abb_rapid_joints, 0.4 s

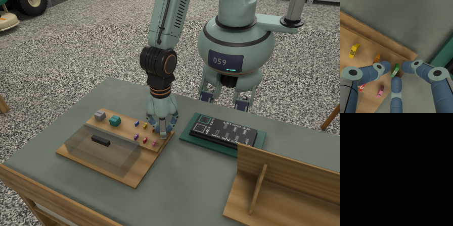R joints 8 46 97 2 29 -98, 499 -70 785, 1 0 -100, 3 100 0, 20, tips 0 -18 146, 16 9 146, -16 9 146. Torso joints 281. Base. Camera 1005 218 1354, -68 -35 -65, -43 90 -4
MoveAbsJ [7.6,46.0,97.5,2.3,28.6,-98.0], vmax, fine, tool0;
g_MoveTo 20.4;
Set_thumb [0.0,-18.4,146.4];
Set_index [15.6,9.1,146.4];
Set_middle [-15.8,9.1,146.4];
Set_torso [281.3];
Set_base [0.0,0.0,0.0];

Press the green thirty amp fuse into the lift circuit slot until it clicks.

g_MoveTo 4.6;
Set_thumb [0.0,-9.4,146.4];
Set_index [8.8,4.6,146.5];
Set_middle [-9.0,4.7,146.5];
Set_base [-0.1,0.1,0.0];
